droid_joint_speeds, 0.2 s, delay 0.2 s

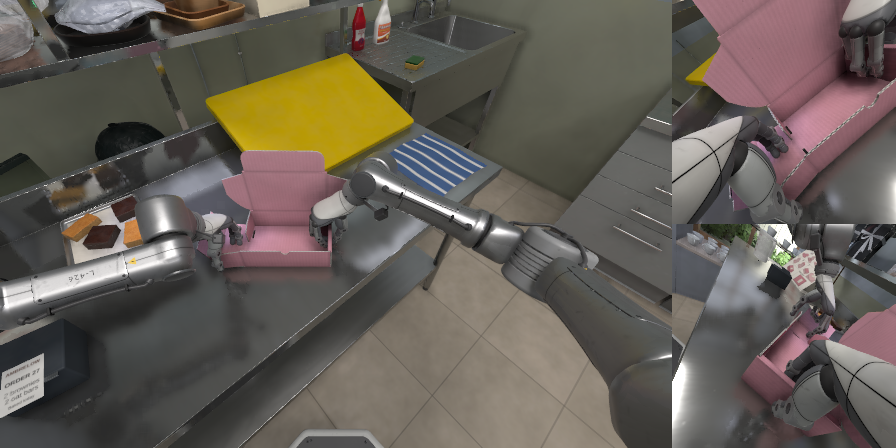R joints 51 27 -53 92 79 -67 -38, 600 22 876, 1 1 -100, -13 99 1, 5, tips 16 36 134, 25 58 135, 7 56 134, -11 47 60. L joints 30 63 -55 124 33 -66 63, 554 266 883, -11 -3 -99, -99 12 11, 71, tips 12 -8 134, 26 -94 136, 7 -95 135, -11 -44 72. Torso joints 781. Base. Head 0 49. Camera 132 2 1477, 66 0 -75, 0 -100 0

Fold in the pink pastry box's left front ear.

[0.00, 0.00, 0.00, -0.01, 0.00, 0.00, 0.00, 1.00, 0.000, 0.000, 0.000, 0.000, 0.000, 0.000, 0.000, 0.000, 0.000, 0.000, 0.000, 0.000, -0.02, -0.01, -0.01, -0.02, -0.02, 0.02, 0.00, 0.33, 0.000, 0.000, 0.000, 0.000, 0.005, -0.003, 0.000, 0.000, 0.000, 0.000, 0.000, 0.000, 0.000, 0.000, 0.000, 0.00, 0.00, 0.00]
